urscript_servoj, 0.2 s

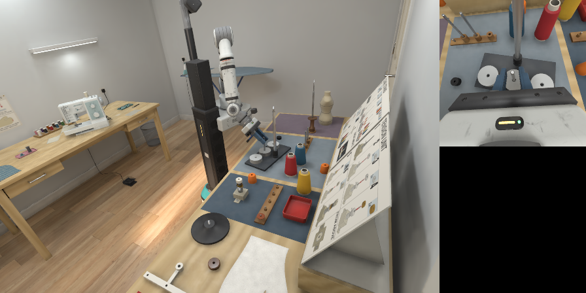R joints 125 35 125 101 37 28, -120 -493 897, 28 -65 -71, -92 -39 0, 26. Torso joints 514. Base. Camera -890 -1277 1493, 47 74 -48, 79 -59 -15
servoj([2.1780, 0.6140, 2.1774, 1.7562, 0.6543, 0.4950])
rq_move(195)
set_torso([0.514])
set_base([0.000, 0.000, 0.0000])

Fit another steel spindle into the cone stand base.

sync()
